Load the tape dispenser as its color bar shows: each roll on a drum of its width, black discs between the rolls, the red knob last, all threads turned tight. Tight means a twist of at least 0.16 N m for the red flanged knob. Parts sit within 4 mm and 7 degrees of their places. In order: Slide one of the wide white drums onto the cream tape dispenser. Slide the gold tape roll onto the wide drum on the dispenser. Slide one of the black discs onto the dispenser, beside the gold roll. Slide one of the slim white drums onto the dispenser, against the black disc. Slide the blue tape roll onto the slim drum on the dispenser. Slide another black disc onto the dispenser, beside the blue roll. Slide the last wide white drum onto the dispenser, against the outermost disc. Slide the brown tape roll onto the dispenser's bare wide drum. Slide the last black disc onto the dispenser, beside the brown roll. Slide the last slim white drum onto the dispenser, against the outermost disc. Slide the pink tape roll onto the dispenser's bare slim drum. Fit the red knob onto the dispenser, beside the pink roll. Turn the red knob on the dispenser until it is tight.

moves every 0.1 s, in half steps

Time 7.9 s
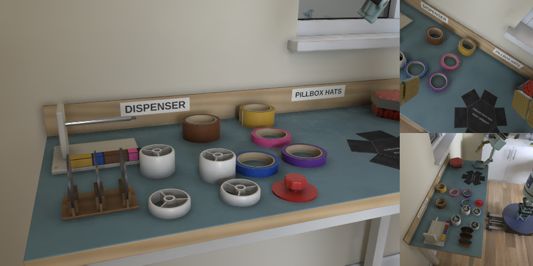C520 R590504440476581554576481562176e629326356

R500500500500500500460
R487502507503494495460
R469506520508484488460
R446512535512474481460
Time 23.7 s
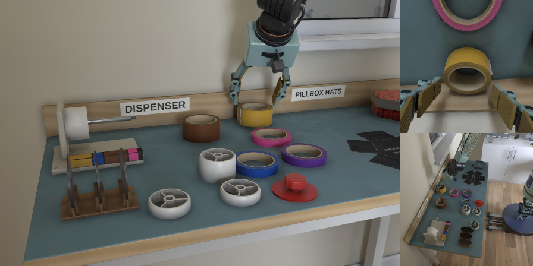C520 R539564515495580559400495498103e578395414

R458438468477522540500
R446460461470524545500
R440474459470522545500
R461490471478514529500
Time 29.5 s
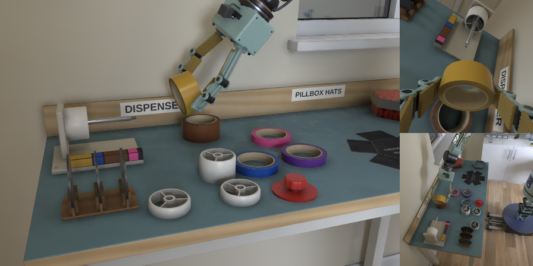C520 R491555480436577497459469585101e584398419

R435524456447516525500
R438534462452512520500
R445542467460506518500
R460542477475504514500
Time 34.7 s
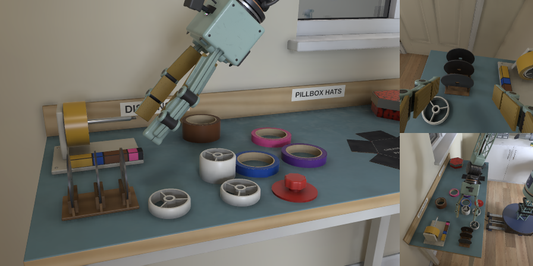C520 R478552411438577485473498596111e565379390

R510544462498494490500
R500534482496496494500
R498520495
hold
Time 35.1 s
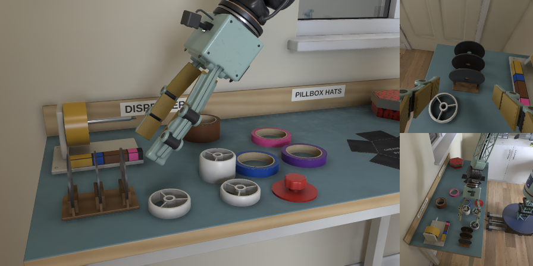C520 R478558408441578482471500596111e562383390

hold
hold
R488520496500498500500
R477540493
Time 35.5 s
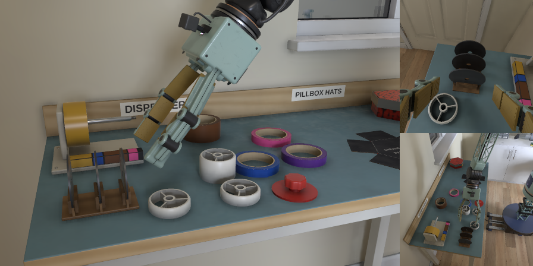C520 R477561407441579481470500595111e561385391

R467554490501498498500
R468550488
R473542491
R479530494
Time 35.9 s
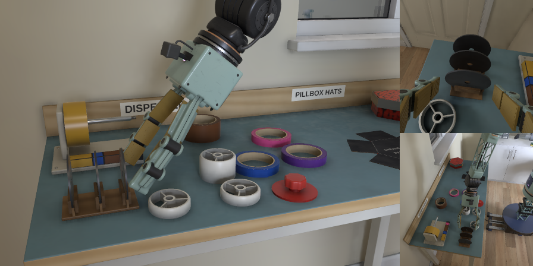C520 R470571405442579481469501595111e553394391

R488514496
R496504498
hold
R500498500500500500473
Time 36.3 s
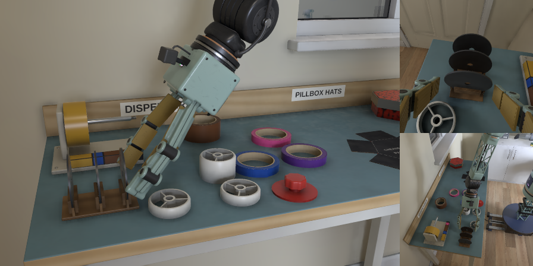C520 R469573405442579481470500595111e552396391

R500500500500500500500
hold
hold
hold
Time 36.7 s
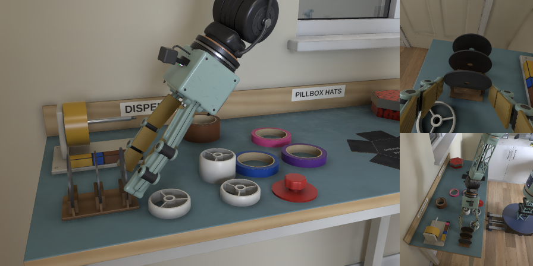C520 R469573405442579481470500595094e552396391

hold
hold
hold
R500480500
R499456502
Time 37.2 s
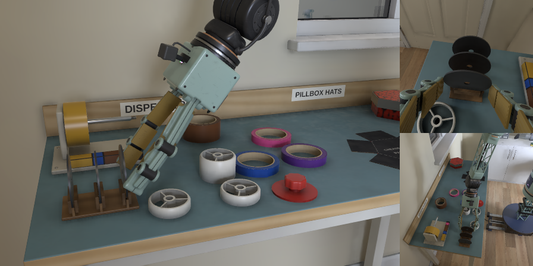C520 R469570405441579481470500595094e552395391

R501430507501500503500
R503422517
R506436546498500504500
R508460578496500504500
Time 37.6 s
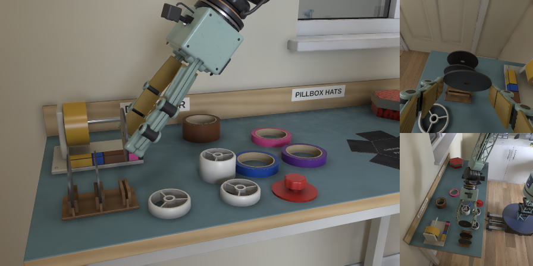C520 R470555412440578482471499596094e559384389

R509492597
R510508604496502503500
R510516604
R509516601499504502500
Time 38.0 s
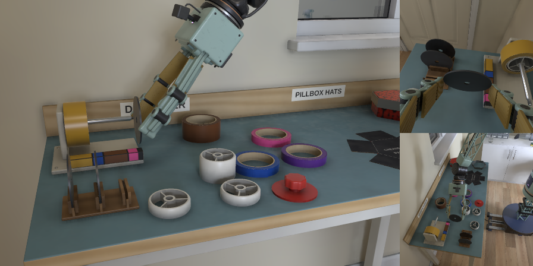C520 R473556434440577479470503595094e566391401

R509514601
R509516601503504499500
R509514601504502497500
R508516600505502498500
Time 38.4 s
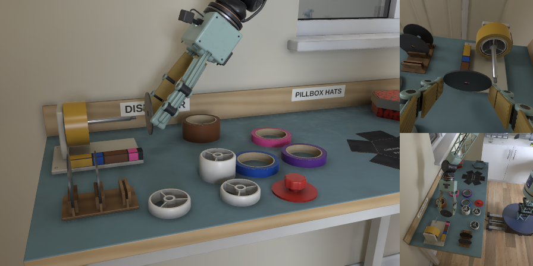C520 R476560456441578479470504595094e570402412

R498522589507502499500
R486526571506502501500
R475524541506500501500
R473520513
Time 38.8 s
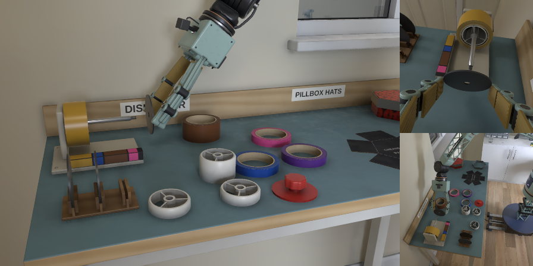C520 R473565469442579479469502595094e571413419

R482510500
hold
hold
R498500499
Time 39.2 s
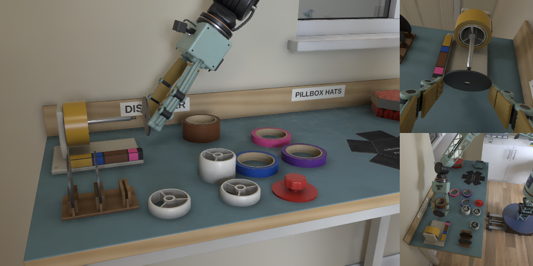C520 R471565469441579482470500595094e569414418

hold
hold
R485500495
R471500490
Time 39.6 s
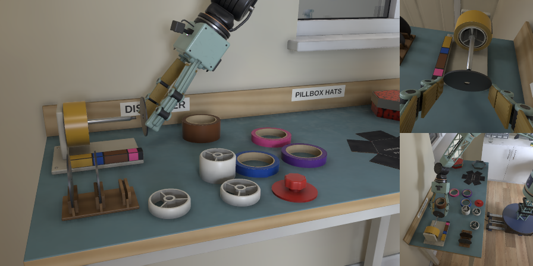C520 R470566469441579481470500595094e568415418

R467502490
R471500490502500501500
R473500491
R473500491
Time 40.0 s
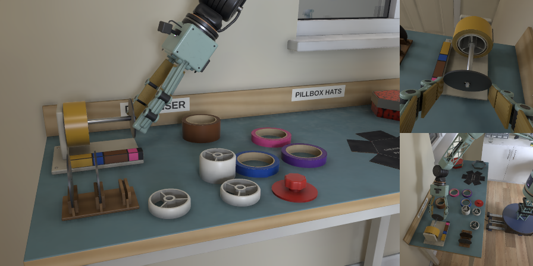C520 R463566466442579482470500595094e565416416

R469500491
R460500486499500502500
R446502482
R438500480
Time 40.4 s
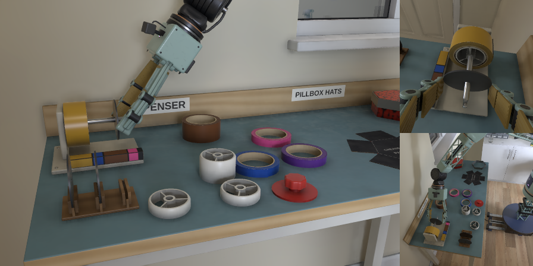C520 R453566463442579481470501595094e560419413

R438500480
R444500483
R460500486
R473500491
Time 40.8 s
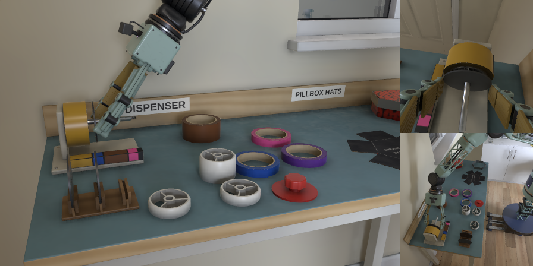C520 R442566460442579481470500595094e553423410

R487500495
hold
hold
hold
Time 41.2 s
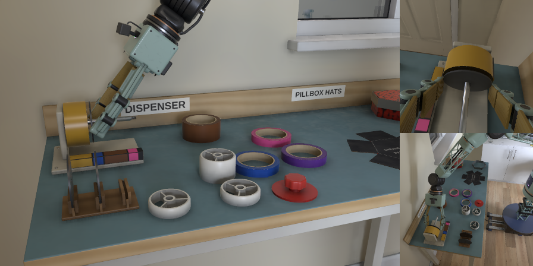C520 R441566460441579482470500595094e553424409

R500500500500500500516
hold
hold
hold
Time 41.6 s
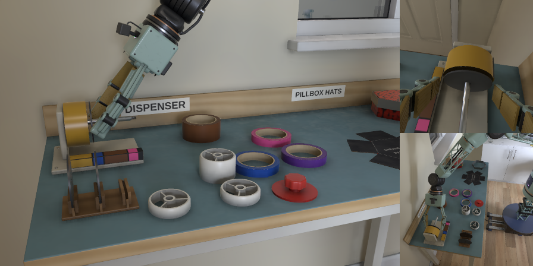C520 R441566460441579482470500595110e553424409

R502496501
R506478501
R515456501503498499479
R536440491513494496500
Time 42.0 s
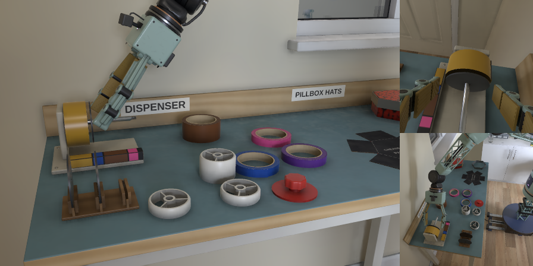C520 R444560460441579483469498595107e554419408

R555438476524488492500
R569454457537478485500
R577478445544472480500
R577494436545466478500
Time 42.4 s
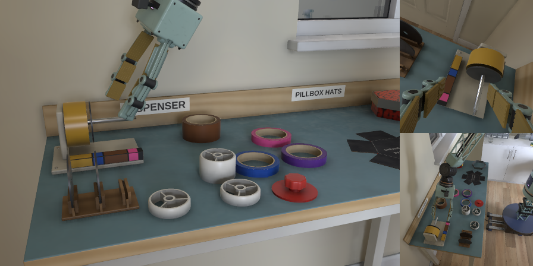C520 R459551450450586498453474585089e558395397

R578498434546464476500
R577502436542462474500
R575502435540460473500
R575502437539460475500
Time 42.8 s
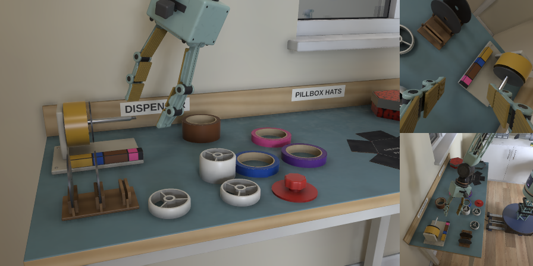C520 R476551437462591515428460556089e559378382

R573504436539458475500
R573506436537456476500
R579510437534458477500
R590516438534458477500
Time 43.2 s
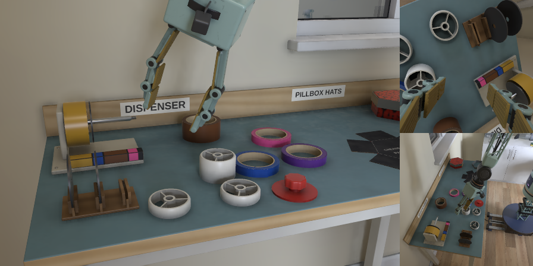C520 R489550424468590530409462519089e558368370

R589514440532456476500
R582508441532456476500
R578506443533456474500
R575506444531456473500
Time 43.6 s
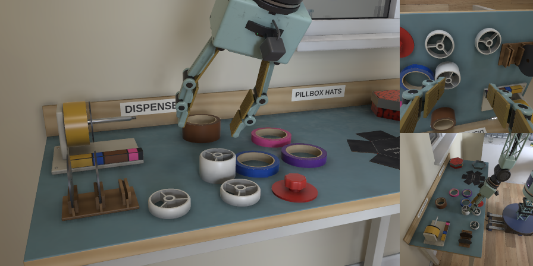C520 R506551411469586542405477478089e557364361

R575506444529456474500
R572514447523460476500
R562526453516468477500
R541534472509482482500
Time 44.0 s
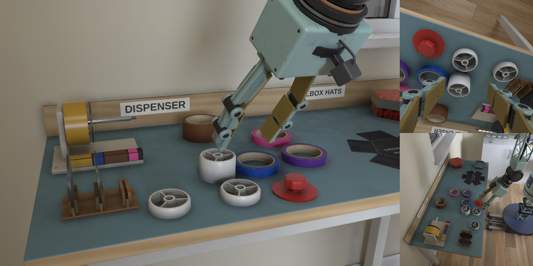C520 R520554400470583547414497450089e554365357

R519536489503494490500
R505526498
hold
R501500498499500497500
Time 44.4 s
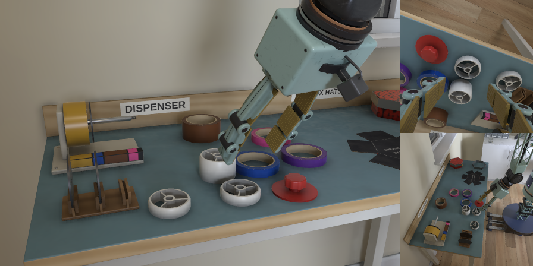C520 R522558400472584547414500449089e550369358

hold
hold
R495516509
R489538517
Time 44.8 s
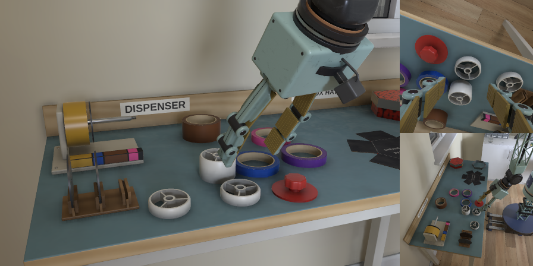C520 R521561401472584546414500449089e549370358

R486558524
R485564526
R489562521
R493554514
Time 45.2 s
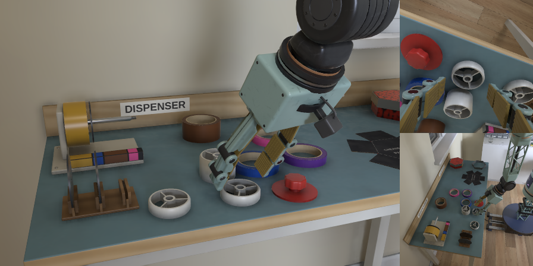C520 R518574406473584546414500449089e543383366

R496540507
R499530502
R500516500
hold
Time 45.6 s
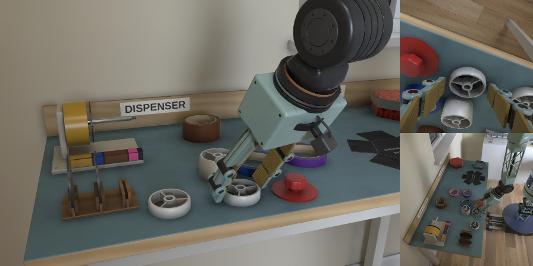C520 R518580407472584547414500449089e539390369

hold
R501500498500500500473
hold
hold
hold
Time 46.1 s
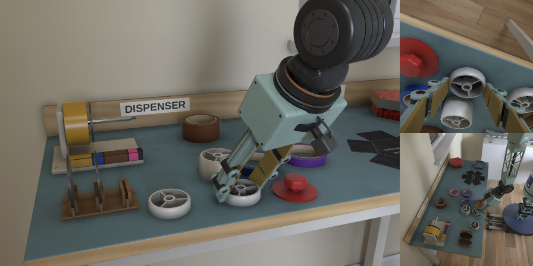C520 R518580406472584547414500449072e539390369

hold
hold
hold
hold
R499478502
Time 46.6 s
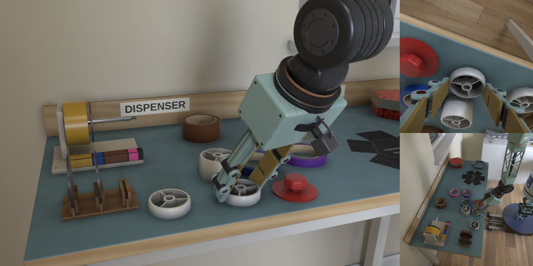C520 R518579407472584547414500449071e539390369

R498454504499504502500
R495432511494514504500
R486424522487524507500
R477434537480536512500
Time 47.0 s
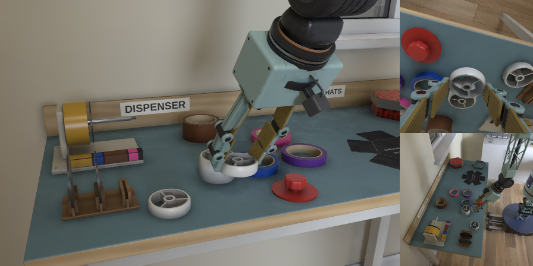C520 R516564410475586545408493461071e547377365

R470452550474544516500
R464474558470546516500
R464484558470544516500
R465490561469544518500
